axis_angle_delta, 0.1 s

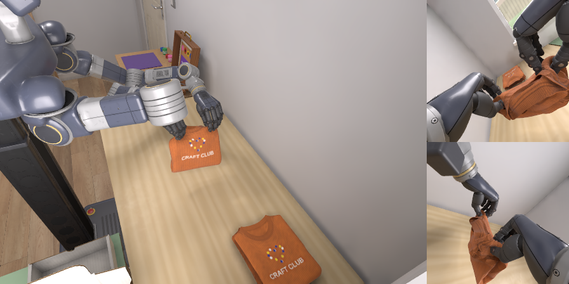R 414 -162 244, 35 -18 -92, 81 -43 39, 7, tips 14 28 125, 21 49 125, 2 51 127, -13 48 122, -28 49 109. L 532 -154 228, 6 -43 -90, -13 89 -44, 6, tips 16 -39 123, 21 -61 125, 4 -58 127, -13 -54 122, -28 -55 109. Base. Camera 241 -828 828, 31 67 -68, 92 -39 4

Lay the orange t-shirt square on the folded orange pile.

right position: 0.2 0.9 0.0; rotation: 0.01 0.02 1.00 1.2; gripper: 0.0; thumb: 0.3 2.4 -0.8; index: -0.1 -1.3 -0.5; middle: 0.2 -0.9 -0.5; ring: 0.0 -0.1 0.0; little: 0.0 0.0 0.0
left position: 0.2 1.1 0.1; rotation: 0.06 0.09 0.99 1.5; gripper: 0.0; thumb: 0.1 -1.4 -0.5; index: -0.1 0.9 -0.3; middle: 0.0 1.0 -0.4; ring: 0.0 -0.1 0.0; little: 0.0 -0.1 0.0
base: 0.1 0.0 -1.1
